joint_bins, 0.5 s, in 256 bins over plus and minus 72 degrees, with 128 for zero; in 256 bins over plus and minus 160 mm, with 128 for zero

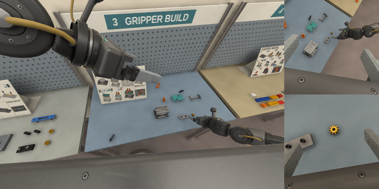R joints 5 74 -63 117 10 -40 -102, 390 -448 923, 63 -2 -78, -3 -100 0, 110. L joints 138 29 -87 144 -42 -5 -13, 335 -17 1449, 32 -74 -59, -88 -47 12, 110. Torso joints 924. Base. Camera 123 -5 1611, 59 -4 -80, -6 -100 0

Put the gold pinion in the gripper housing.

131 127 129 123 121 135 128 162 128 128 128 128 128 128 128 255 128 128 128 128
